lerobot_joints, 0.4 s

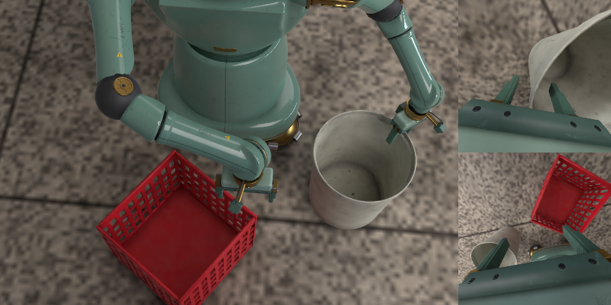R joints 113 -6 -111 76 -112 82 -120, 549 84 582, 0 0 -100, 0 -100 0, 110. L joints -11 27 26 67 79 -60 4, 195 533 290, 11 -13 -99, 62 -76 17, 62. Torso joints 50. Camera 1071 88 1889, -43 -4 -90, -9 100 0
{"right_j1.pos": 113.4, "right_j2.pos": -6.5, "right_j3.pos": -111.2, "right_j4.pos": 76.1, "right_j5.pos": -111.8, "right_j6.pos": 81.7, "right_j7.pos": -120.4, "right_grip.pos": 100, "left_j1.pos": -10.9, "left_j2.pos": 27.3, "left_j3.pos": 26.1, "left_j4.pos": 67.2, "left_j5.pos": 79.0, "left_j6.pos": -60.4, "left_j7.pos": 3.5, "left_grip.pos": 56, "t1.pos": 50.4}

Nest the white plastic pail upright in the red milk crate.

{"right_j1.pos": 113.4, "right_j2.pos": -6.4, "right_j3.pos": -111.3, "right_j4.pos": 76.1, "right_j5.pos": -111.7, "right_j6.pos": 81.7, "right_j7.pos": -120.4, "right_grip.pos": 100, "left_j1.pos": -5.0, "left_j2.pos": 26.5, "left_j3.pos": 23.9, "left_j4.pos": 58.4, "left_j5.pos": 77.2, "left_j6.pos": -56.8, "left_j7.pos": -1.7, "left_grip.pos": 38, "t1.pos": 50.5}
